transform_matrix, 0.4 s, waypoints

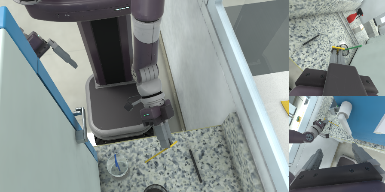R 361 -129 342, 40 55 -73, 49 -80 -33, 94. L 542 136 181, 82 15 -56, 49 -69 54, 5. Camera 761 32 964, -44 8 -89, 17 98 0
right matrix: 0.771 0.494 0.401 0.361 0.228 -0.803 0.551 -0.129 0.594 -0.334 -0.732 0.342; gripper: 0.094
left matrix: 0.307 0.492 0.815 0.542 0.713 -0.686 0.145 0.136 0.630 0.537 -0.561 0.181; gripper: 0.005

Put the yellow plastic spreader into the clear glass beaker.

right matrix: 0.771 0.494 0.402 0.361 0.228 -0.803 0.551 -0.129 0.595 -0.333 -0.732 0.342
left matrix: 0.451 0.146 0.880 0.533 0.403 -0.913 -0.055 0.093 0.796 0.380 -0.471 0.206; gripper: 0.000
